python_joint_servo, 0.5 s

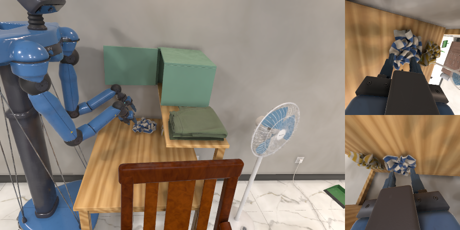R joints -47 14 97 5 -73 143, 456 217 133, 36 50 -79, -93 19 -31, 42. L joints 25 -8 128 3 -87 63, 444 375 141, 50 18 -85, 87 -10 49, 44. Torso joints 657. Base. Camera 528 -1119 932, 14 87 -47, 99 -10 10
right.servo_j([-0.825, 0.253, 1.686, 0.079, -1.277, 2.498])
right.gripper.move(0.042)
left.servo_j([0.440, -0.143, 2.226, 0.047, -1.526, 1.093])
left.gripper.move(0.044)
torso.move(0.657)
base.move(0.000, 0.000, 0.000)

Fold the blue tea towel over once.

right.servo_j([-0.842, 0.245, 1.556, 0.233, -1.130, 2.468])
left.servo_j([0.447, -0.170, 2.170, 0.001, -1.532, 1.089])
